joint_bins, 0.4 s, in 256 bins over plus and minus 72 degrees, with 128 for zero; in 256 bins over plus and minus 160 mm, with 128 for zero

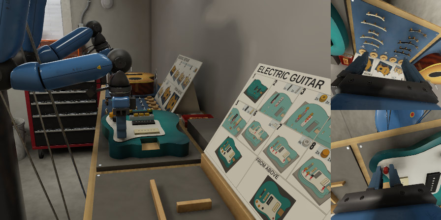R joints 5 -23 124 0 -101 3, 290 -234 948, 0 0 -100, 14 99 0, 21. L joints 21 -21 140 8 -98 -18, 352 286 1056, 37 0 -93, 0 100 0, 94. Torso joints 830. Base. Camera 151 -1037 1260, 32 90 -28, 94 -33 1

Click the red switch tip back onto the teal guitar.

128 128 132 128 124 128 62 128 128 128 128 128 128 255 128 128 128 128
